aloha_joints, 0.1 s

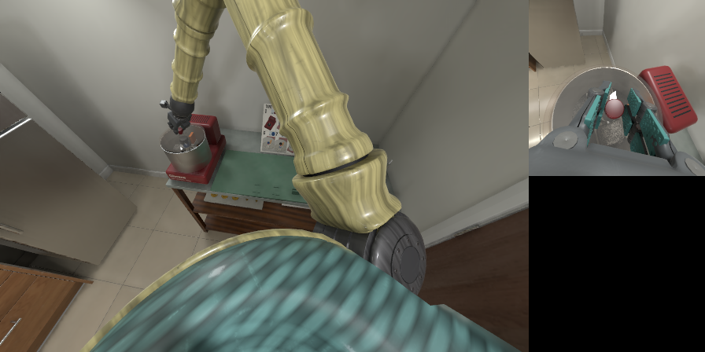R joints 131 8 9 98 23 7 141, 928 -177 312, 65 11 -75, 19 -98 1, 30. Torso joints 799. Base. Head -39 52. Camera 108 -48 840, 47 -39 -79, -64 -77 0
[2.287, 0.132, 0.162, 1.712, 0.401, 0.128, 2.461, 0.27, 0.799, 0.000, 0.000, 0.000, -0.689, 0.910]

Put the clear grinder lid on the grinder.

[2.278, 0.137, 0.166, 1.711, 0.399, 0.136, 2.457, 0.00, 0.799, 0.000, 0.000, 0.000, -0.689, 0.910]
